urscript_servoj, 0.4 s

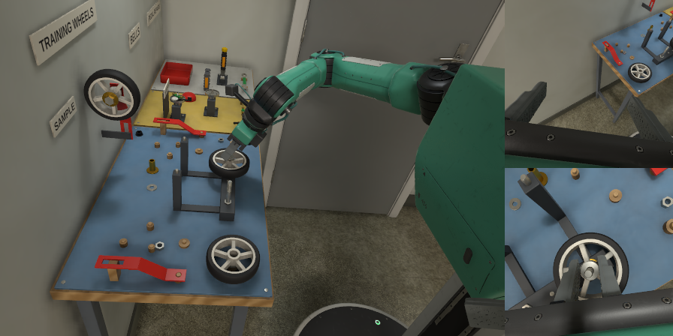R joints 58 64 -64 128 -129 93 82, 524 -323 910, 41 -17 -90, -40 -92 -1, 24. L joints 27 72 30 144 -80 90 16, 378 316 1208, 71 -39 -59, -59 -79 -18, 110. Torso joints 596. Base. Camera 552 392 1413, -11 -79 -61, -99 4 13
servoj([1.0144, 1.1083, -1.1108, 2.2394, -2.2477, 1.6181, 1.4396]) # right
rq_move(199) # right
servoj([0.4656, 1.2515, 0.5256, 2.5109, -1.3880, 1.5702, 0.2788]) # left
rq_move(0) # left
set_torso([0.596])
set_base([0.000, 0.000, 0.0000])

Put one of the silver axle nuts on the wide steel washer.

servoj([1.0133, 1.1076, -1.1117, 2.2399, -2.2490, 1.6186, 1.4406]) # right
rq_move(165) # right
set_base([0.000, 0.000, -0.0003])
